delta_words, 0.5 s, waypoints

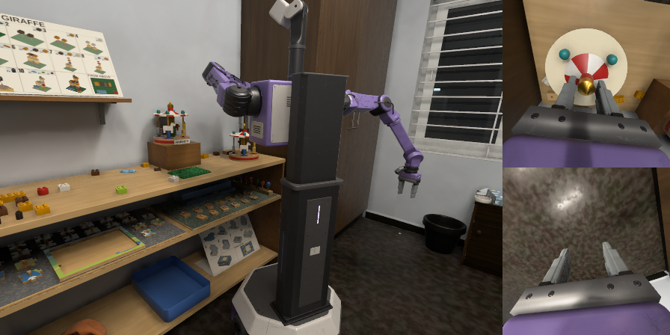R 868 469 1356, 0 100 0, -48 0 88, 60. L -38 145 1574, 0 100 0, -72 -1 -69, 38. Base. Camera 1120, 1 24 97, 100 -3 0

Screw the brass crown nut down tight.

R right 0 L up 3 ccw 4 close 38
